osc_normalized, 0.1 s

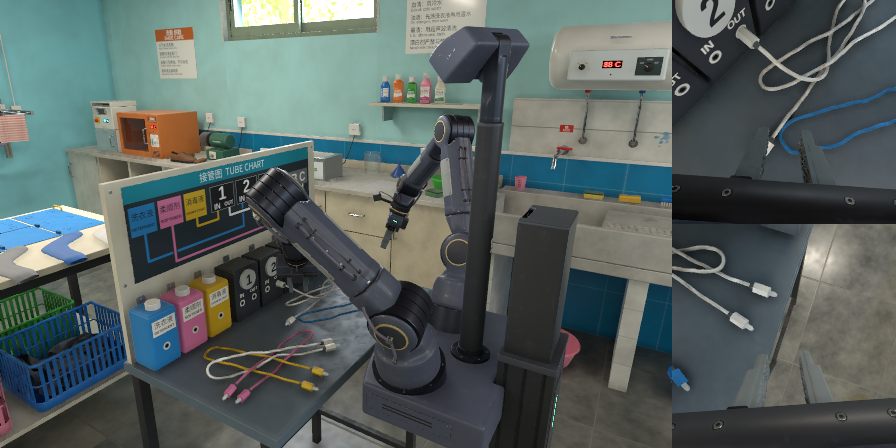R 418 -426 117, 32 14 -94, 39 -92 0, 30. L 472 5 106, 27 -37 -89, -80 -60 0, 30. Base. Camera -293 976 691, 52 -80 -31, -84 -54 -1

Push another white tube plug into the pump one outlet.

[0.000, 0.000, 0.000, 0.000, 0.000, 0.000, 0.46, -0.092, 0.068, 0.001, 0.009, -0.006, -0.220, 0.46, 0.000, 0.000, 0.000]
